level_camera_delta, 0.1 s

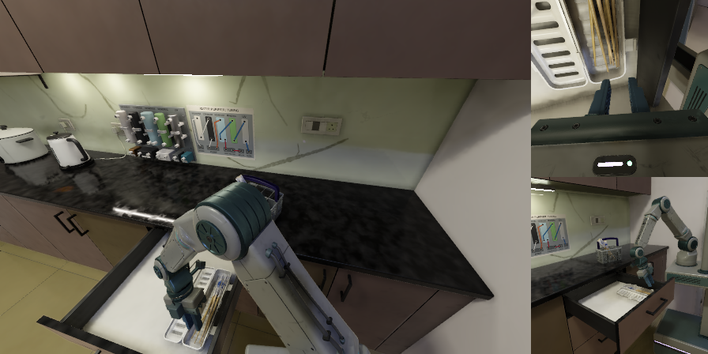R -220 679 214, 20 92 -33, 94 -28 -21, 24. Base. Camera 1470, 0 54 84, 100 0 0

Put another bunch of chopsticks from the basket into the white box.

R505473530515495492503 B500500500
